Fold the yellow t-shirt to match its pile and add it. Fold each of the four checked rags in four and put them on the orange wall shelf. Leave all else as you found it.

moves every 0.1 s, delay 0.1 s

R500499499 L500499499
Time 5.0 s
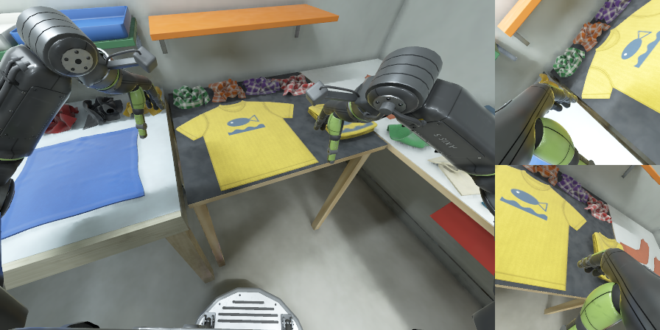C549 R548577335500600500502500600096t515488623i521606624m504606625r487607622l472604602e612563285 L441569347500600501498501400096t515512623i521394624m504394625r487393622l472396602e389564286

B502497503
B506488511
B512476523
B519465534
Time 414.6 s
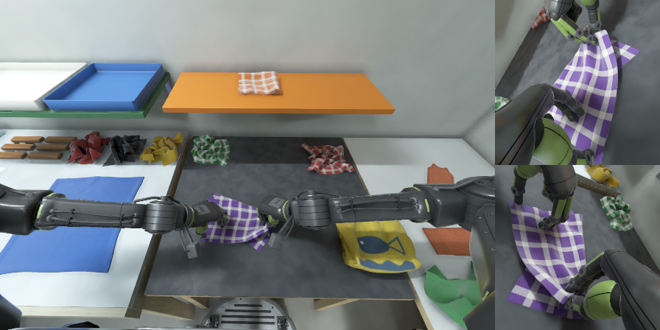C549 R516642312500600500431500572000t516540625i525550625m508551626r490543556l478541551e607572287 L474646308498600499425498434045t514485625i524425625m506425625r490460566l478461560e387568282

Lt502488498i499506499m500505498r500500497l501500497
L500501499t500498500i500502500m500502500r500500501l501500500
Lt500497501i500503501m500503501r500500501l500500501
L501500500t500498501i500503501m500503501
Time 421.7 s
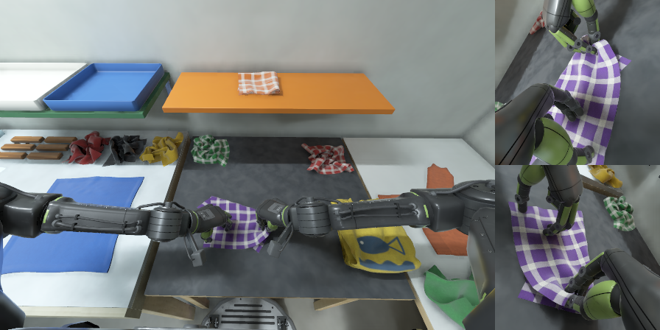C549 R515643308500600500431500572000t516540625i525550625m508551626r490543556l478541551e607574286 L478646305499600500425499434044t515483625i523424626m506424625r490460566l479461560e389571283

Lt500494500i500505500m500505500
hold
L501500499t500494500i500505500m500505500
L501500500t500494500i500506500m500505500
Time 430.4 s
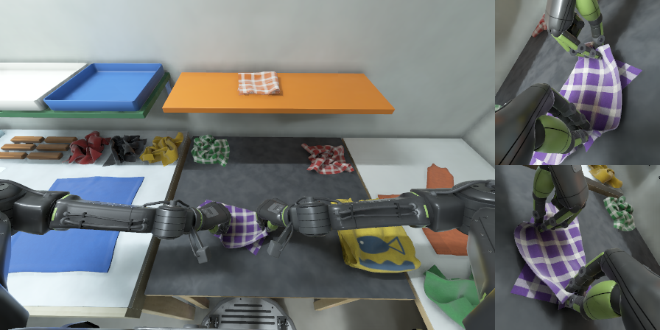C549 R515643308500600500431500572000t516540625i525550625m508551626r490543556l478541551e607574286 L481646307501600501425502434000t514461626i524450626m505450626r490460560l479460555e390572284

L498500499l500499498
L498498499r500499498l500499498
R501498500 L498494500l500499498
R502496501 L498488501
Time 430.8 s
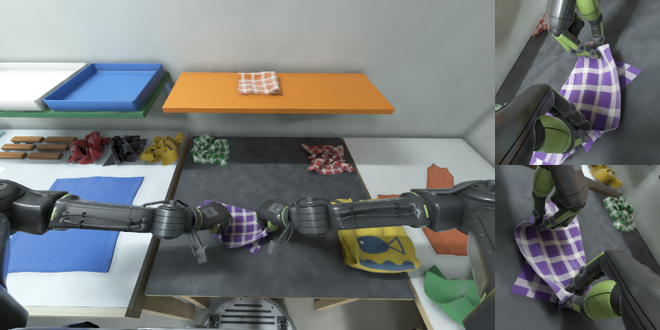C549 R515643308500600500431500572000t516540625i525550625m508551626r490543556l478541551e607574286 L480646307501600501425501434000t514461626i524450626m505450626r491460558l478459552e390571284

R504490501 L498481503r499499499
R506482501 L497475504499499501500
R506474501 L496471504499498501500r499499499
R505469501 L496469504500497501500r500498499
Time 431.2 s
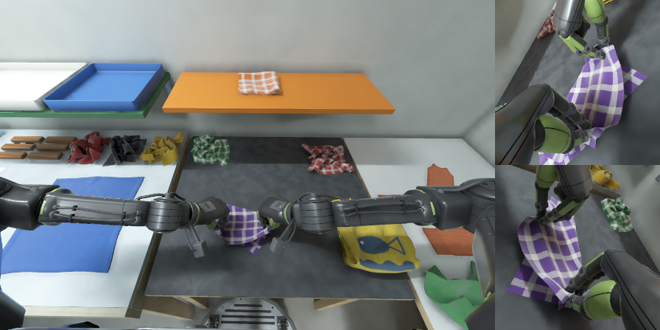C549 R517637309500600500431500572000t516540625i525550625m509551626r490543556l478541551e610570286 L479637309500600500426501433000t514461625i524449626m505450626r490459557l478458551e388565284

R504465502e504475503 L497466504500498501500
R503463502e502472504 L498463503
R502462501i496489495 L498461502
R502460501 L499460501e498473500
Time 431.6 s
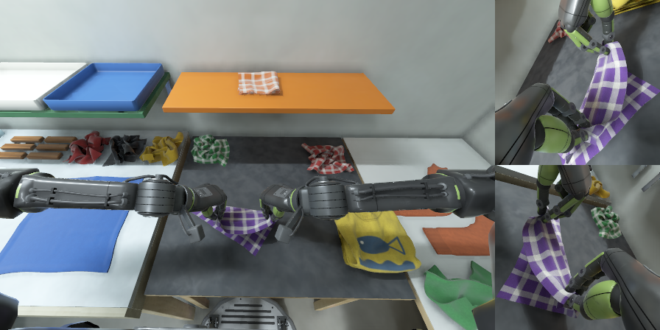C549 R518623310500600500431499572000t516540625i525550625m509551626r490543556l478541551e611559287 L479622310500600500427500432000t515460625i525448626m505450626r490457556l478458551e386556284

R502459500 L499460500
R501460500 L499460500
R501461500 L499461500
R501462499 L499462500
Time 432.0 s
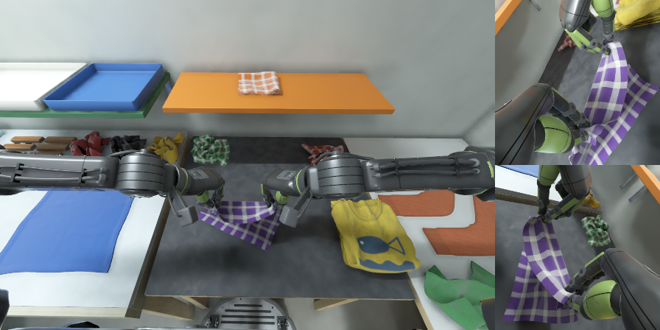C549 R518604310500600500431500572000t516540625i525550625m509551626r490543556l478541551e612549287 L479604311500600500427500432000t515460625i525447626m505450626r490457556l478458551e386546283

R501467499 L499467499
R501475499 L499475499
R501485499 L499485499
R501493499e501493499 L499493500
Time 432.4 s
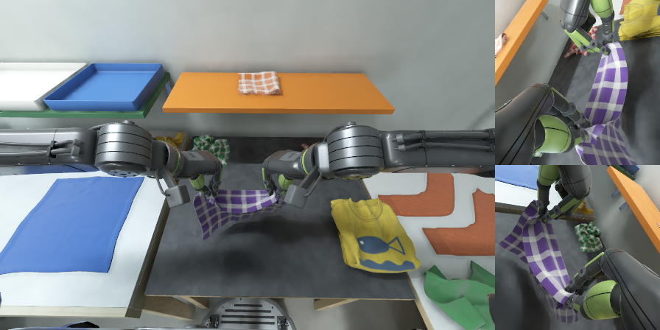C549 R518594310500600500431500572000t516540625i525550625m509551626r490543556l478541551e612543286 L479594311500600500427500432000t515460625i525447626m505450626r490457556l478458551e385541282

L499498500500500500500e500497499
Le500497499
hold
hold
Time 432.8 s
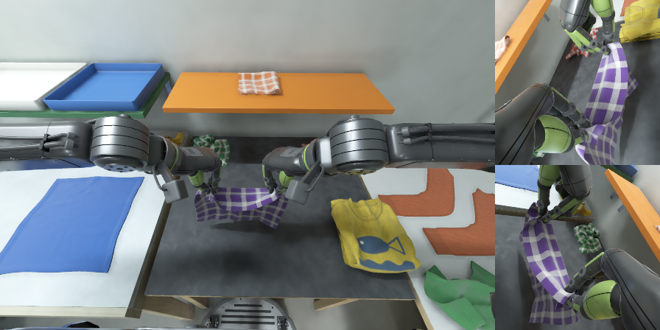C549 R518593310500600500431500572000t516540625i525550625m509551626r490543556l478541551e612542286 L479593311500600500427500432000t515460625i525447626m505450626r490457556l478458551e385539282

hold
hold
hold
hold
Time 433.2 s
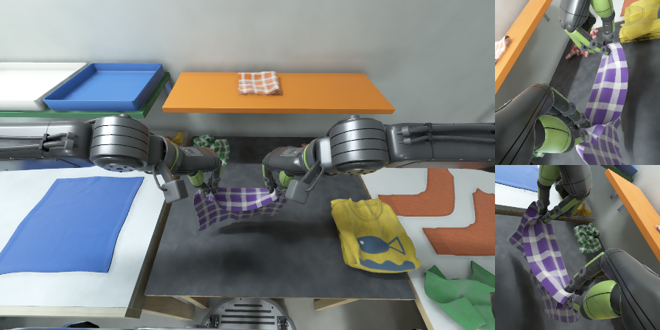C549 R518593310500600500431500572000t516540625i525550625m509551626r490543556l478541551e612542286 L479593311500600500427500432000t515460625i525447626m505450626r490457556l478458551e385539282

hold
hold
hold
hold
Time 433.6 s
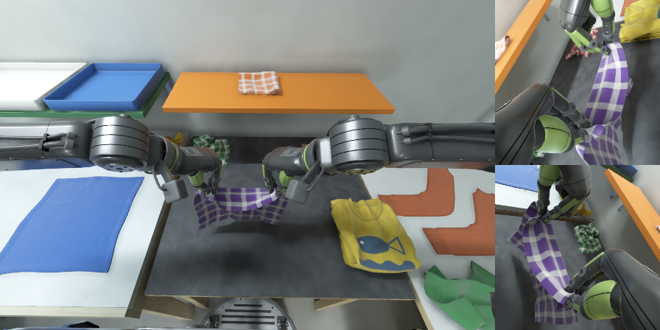C549 R518593310500600500431500572000t516540625i525550625m509551626r490543556l478541551e612542286 L479593311500600500427500432000t515460625i525447626m505450626r490457556l478458551e385539282

hold
hold
hold
hold
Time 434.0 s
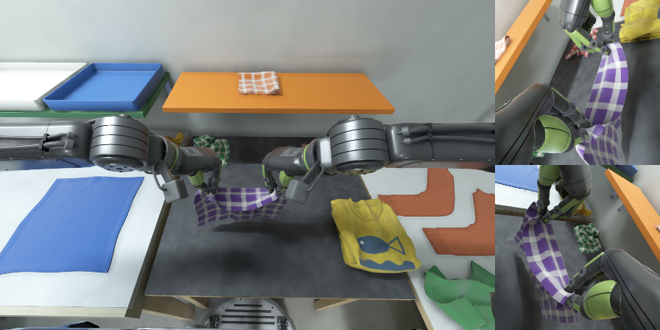C549 R518593310500600500431500572000t516540625i525550625m509551626r490543556l478541551e612542286 L479593311500600500427500432000t515460625i525447626m505450626r490457556l478458551e385539282

hold
hold
hold
hold
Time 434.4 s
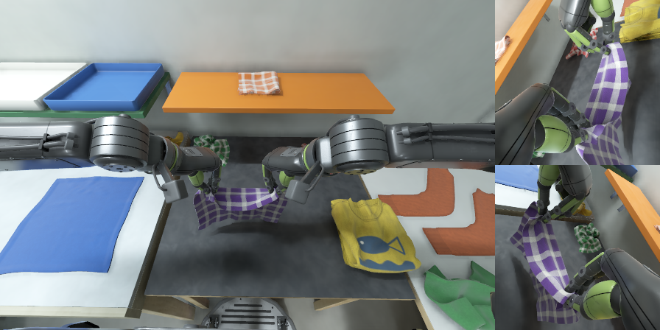C549 R518593310500600500431500572000t516540625i525550625m509551626r490543556l478541551e612542286 L479593311500600500427500432000t515460625i525447626m505450626r490457556l478458551e385539282

hold
hold
hold
hold
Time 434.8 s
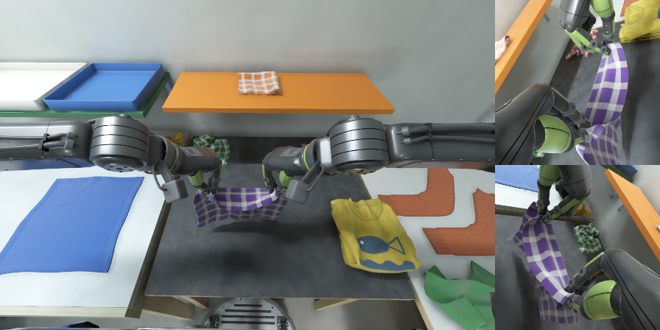C549 R518593310500600500431500572000t516540625i525550625m509551626r490543556l478541551e612542286 L479593311500600500427500432000t515460625i525447626m505450626r490457556l478458551e385539282

hold
hold
hold
hold
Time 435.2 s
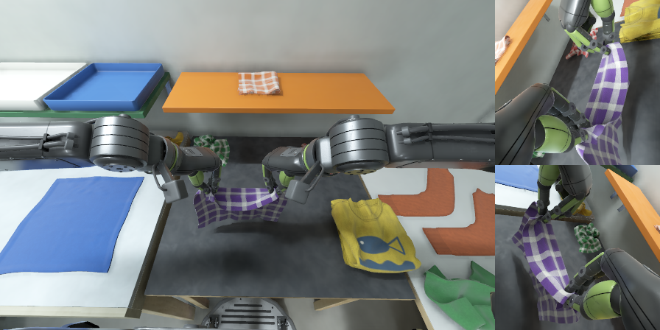C549 R518593310500600500431500572000t516540625i525550625m509551626r490543556l478541551e612542286 L479593311500600500427500432000t515460625i525447626m505450626r490457556l478458551e385539282

hold
R502505503t502524490i496490496 L499505503t502476490m500513493
R502511507t501523491m497488494 L499510507t502477490i496512495m500512493
R502516512t501522491m497489494 L499516512
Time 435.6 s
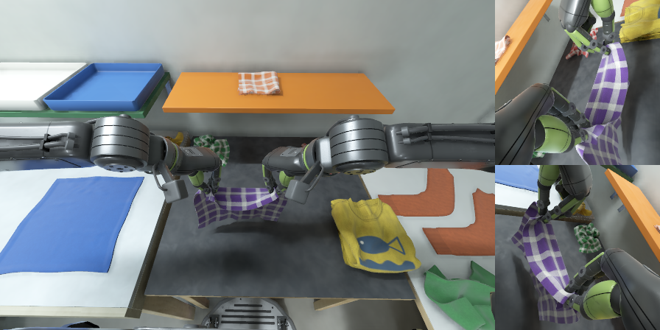C549 R518594311500600500431500572000t516540625i524550625m509551626r490543556l478541551e612544286 L479594312500600500427500432000t516460625i525447626m507449627r490457556l478458551e386541282

R502519516 L500519516t501478491m497512494
R502520519i497490496 L500520519
R502518521 L499518521
R501516522t501521492 L500516522t501480492
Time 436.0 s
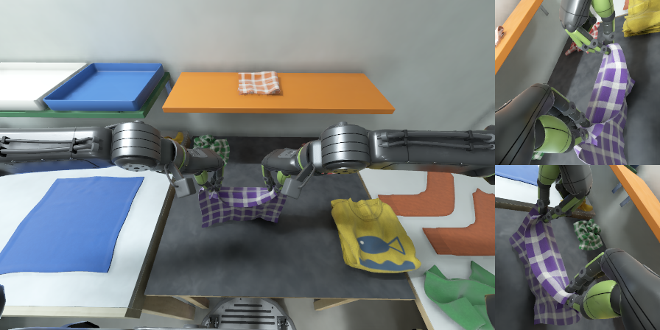C549 R518603320501600500431500572000t516540625i525550625m509551626r490543556l478541551e611548287 L479603320500600500427500432000t515458625i525447626m502452626r490457556l478458551e387545285

R501515523 L500515522m503509495
R501515523e495505505 L501515523e508503509
R501514523 L501514523e508503509
R501514523 L500514523
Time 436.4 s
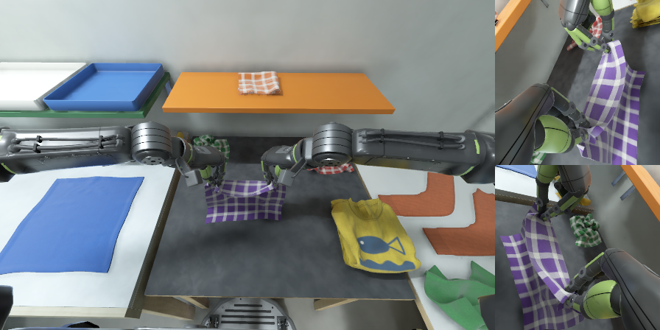C549 R518610330501600500431501572000t516540625i525550625m509551626r490543556l478541551e608551290 L479610331500600500427500432000t516458625i525447626m504452626r490457556l478458551e391547288

R501515522 L500515522
R500516521 L500517521
R501517521 L500517521
R501517521 L500517521
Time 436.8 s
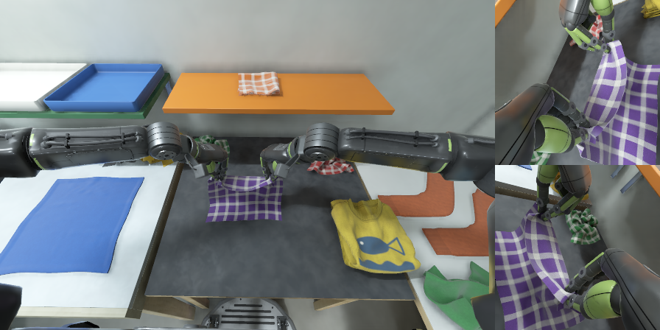C549 R519617340501600500431501572000t516540625i525550625m509551626r490543556l478541551e605555292 L479618340500600500427500432000t516458625i525447626m504452626r490457556l478458551e394551292

R501516521i496491497 L500516521
R501515521 L501515521
R501515521 L500515521
R501514523i497490496 L500513522
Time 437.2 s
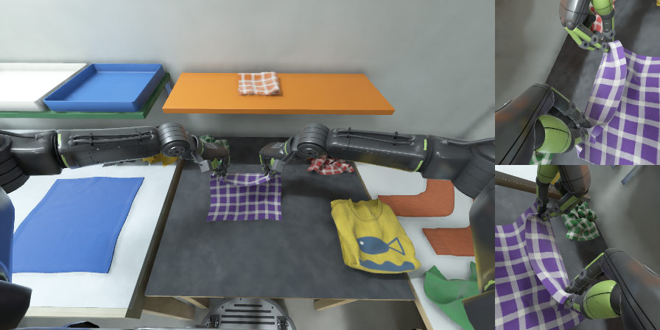C549 R519624348501600500431501572000t515539625i523550626m509551626r490543556l478541551e601559295 L479624349500600500427500432000t516458625i525447626m504452626r490457556l478458551e399555295

R501511523 L500511522e514504510
R501508518e490503506 L501508519
R501505513e490500506 L500504514
R501500507 L500501506
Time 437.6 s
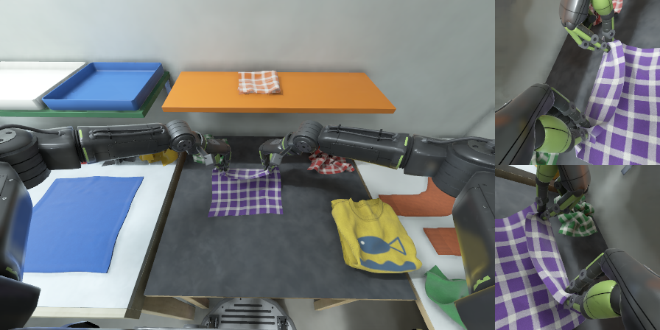C549 R519628357501600500431501572000t515540625i524550626m509551626r490543556l478541551e596560297 L479628358500600500427500432000t516458625i525447626m504452626r490457556l478458551e404556299

R500501501
hold
hold
hold
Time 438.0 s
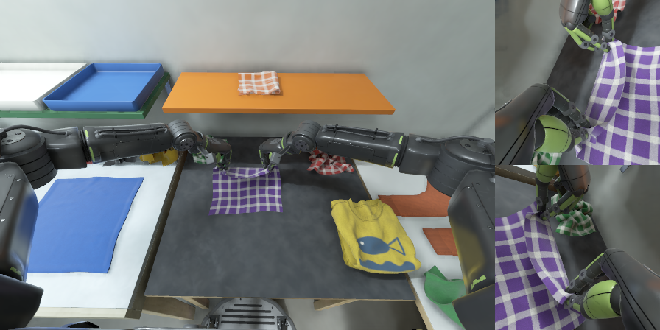C549 R519629359501600500431500572000t515540625i524550626m509551626r490543556l478541551e596560298 L479629359500600500427500432000t516458625i525447626m504452626r490457556l478458551e404556299

hold
hold
R500499493499500500500 L500499494499500501500
R500499487498499499500 L501499488498499502500
R500500482497499497500 L501500481497499503500
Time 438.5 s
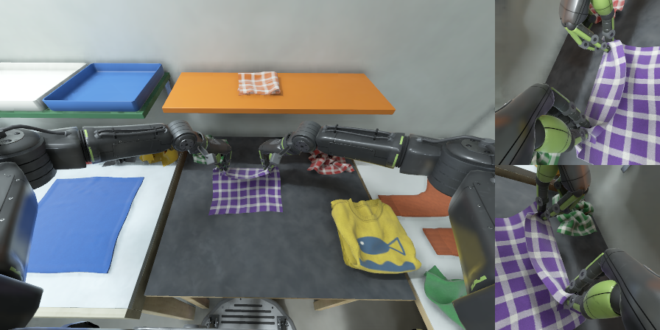C549 R519629355502600498430502571000t515540625i524550626m509551626r490543556l478541551e597560297 L479629356498600498428497431000t516458625i525447626m504452626r490457556l478458551e404556299

R500502479496499496500 L501500477497499504500
R500505477495499495500 L501502475495499505500
R500507477494499494500 L501505476494499506500
R499509479494499493500 L502508478494499507500
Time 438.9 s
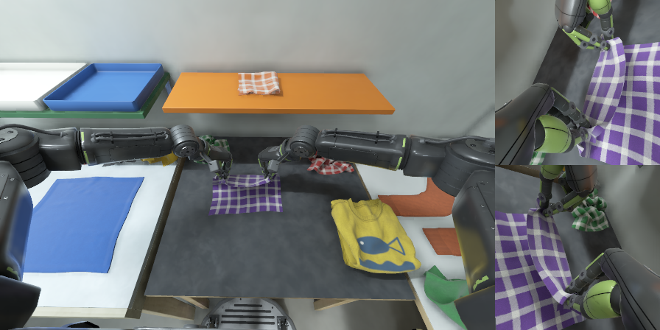C549 R519631347508599492430512570000t515540625i524550626m509551626r490543556l478541551e597560297 L480631347492599492429489431000t516458625i525447626m504451626r490457556l478458551e403555299

R499510482494498493500 L501509480494498507500
R499510484494498494500 L501510482494499506500
R499511485495499495500 L501510484495499505500
R500511487495499496500e491501505 L501510486495499504500
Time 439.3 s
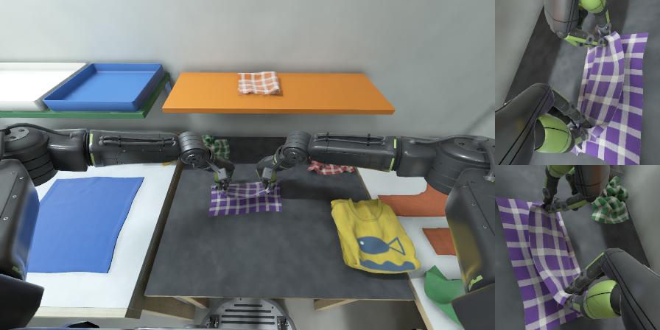C549 R519637339518597483430525567000t515540625i524550626m509551626r490543556l478541551e594560299 L480636338483597483432476431000t516458625i525447626m504451626r490457556l478458551e406555300

R500511489496499496500 L501511487496499504500
R500508493497499496500 L500510490497499504500
R501506495498500497500 L500506494497500503500
R501503497 L500503498
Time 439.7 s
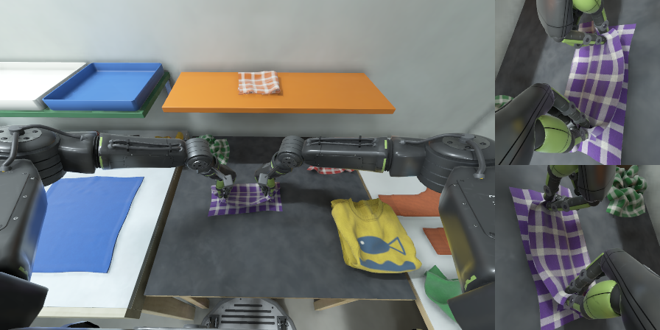C549 R519640337523595480431530565000t515540625i524550626m509551626r490543556l478541551e591560300 L480639335479595478434470432000t516458625i525447626m504451626r490457556l478458551e409557301

R501501498499500500500
hold
L499498499
hold
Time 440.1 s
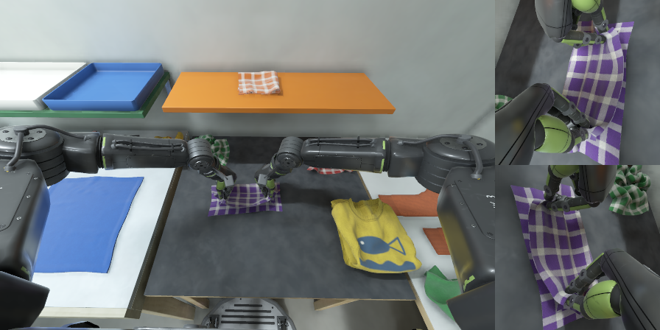C549 R519640337522595479431531565000t515540625i524550626m509551626r490543556l478541551e591561300 L480639335478595478434469432000t516458625i525447626m504451626r490457556l478458551e409557302

R501501499502500501500 L499501500502499499500e500498500
R501504500503500502500 L499504501503499498500
R502507501504500504500 L499506501504500496500
R502508501505500505500 L499508500505500495500
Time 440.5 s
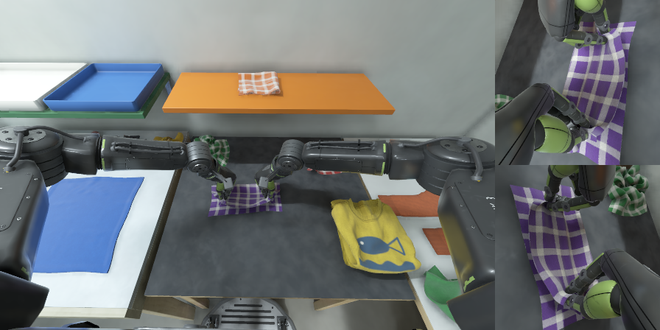C549 R519642337519596482430526566000t515540625i524550626m509551626r490543556l478541551e592562299 L480642336482596481433473430000t516458625i525447626m504451626r490457556l478458551e408558301

R502507501507500506500 L498507500508500493500
R502506500508500508500 L498505500509500492500
R502505499509500510500 L498504499510499491500
R502504499510500510500 L499504499510499491500
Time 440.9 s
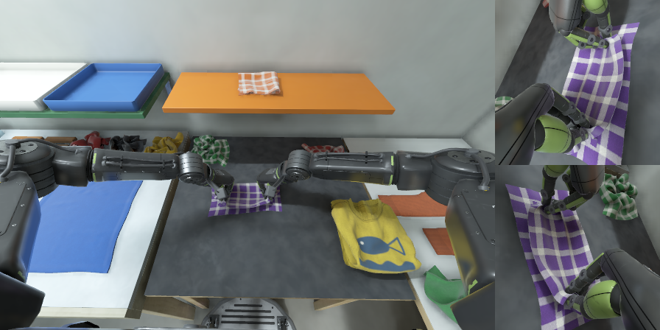C549 R519645338508599493427511568000t515540625i524550626m509551626r490543556l478541551e598567295 L480645336492599493432489428000t516458625i525447626m504451626r490457556l478458551e402563296

R502503500508500508500 L500503498508499492500
R502503500506500505500 L500501499506499494500
R501503500503500503500 L500500499504500496500
R500502499
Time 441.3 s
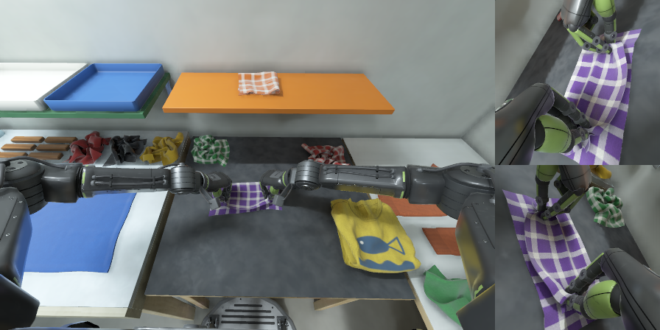C549 R519646339499600501427498568000t515539625i524550626m509551626r490543556l478541551e602570291 L480646337502600502432503427000t516458625i525447626m504451626r490457556l478458551e397568292

hold
hold
R502501498i498491496m497490495 L499499499t501481493i497512496
R503501497t501511496i499499499m498498498r500499502l500500501 L499499498t500491496i498503498m502501497r500501502l500500501
R503502497t500492499i501515501m499513499r500499504l500499503 L498499497t499510499i500487501m502483500r500501504l501502505
